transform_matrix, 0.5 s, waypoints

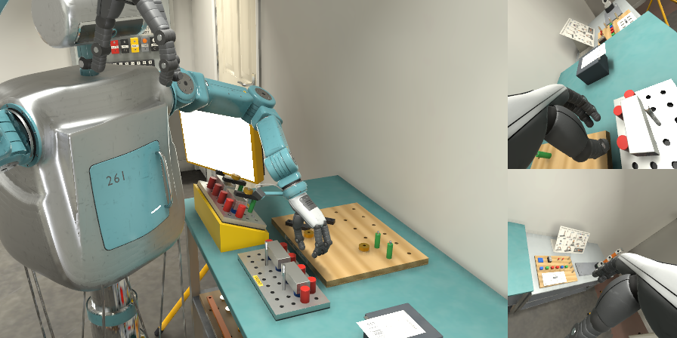R 452 -281 661, 0 0 -100, 100 0 0, 96, tips 15 -12 123, 21 106 124, 4 106 125. L 395 306 107, 1 1 -100, -98 18 0, 30, tips 15 -24 124, 24 -69 125, 6 -70 125. Base. Camera 896 -704 767, -51 78 -37, 84 54 -2
right matrix: -0.001 1.000 0.000 0.452 1.000 0.001 0.003 -0.281 0.003 0.000 -1.000 0.661; gripper: 0.096; thumb: 0.015 -0.012 0.123; index: 0.021 0.106 0.124; middle: 0.004 0.106 0.125
left matrix: -0.180 -0.984 0.005 0.395 -0.983 0.181 0.013 0.306 -0.014 -0.003 -1.000 0.107; gripper: 0.030; thumb: 0.015 -0.024 0.124; index: 0.024 -0.069 0.125; middle: 0.006 -0.070 0.125
base: 0.000 0.000 0.000

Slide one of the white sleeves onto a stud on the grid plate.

right matrix: 0.000 1.000 0.000 0.452 1.000 0.000 0.002 -0.280 0.002 0.000 -1.000 0.661
left matrix: -0.692 -0.722 0.000 0.370 -0.722 0.692 0.001 0.380 0.000 0.001 -1.000 0.109; gripper: 0.031
